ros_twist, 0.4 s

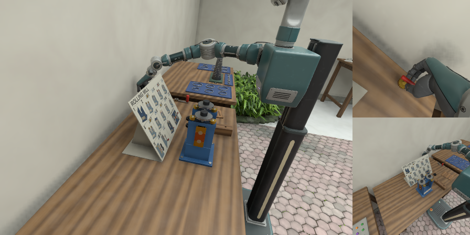R 729 -215 844, -18 -3 -98, 98 12 -18, 8, tips 16 35 124, 24 58 125, 6 58 126, -10 40 61, -21 40 55. Base. Camera 306 910 1362, 15 -86 -49, -97 -22 8

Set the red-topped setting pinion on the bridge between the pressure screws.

twist: {linear: {x: 0.000, y: -0.001, z: 0.045}, angular: {x: 0.00, y: 0.00, z: 0.00}}
gripper: {position: 0.000}
thumb: {thumb_x: 0.000, thumb_y: 0.015, thumb_z: -0.005}
index: {index_x: -0.002, index_y: -0.009, index_z: -0.003}
middle: {middle_x: -0.001, middle_y: -0.005, middle_z: -0.002}
ring: {ring_x: 0.000, ring_y: 0.002, ring_z: -0.006}
little: {little_x: -0.001, little_y: -0.001, little_z: -0.006}
cmd_vel: {linear: {x: 0.000, y: 0.000}, angular: {z: 0.000}}
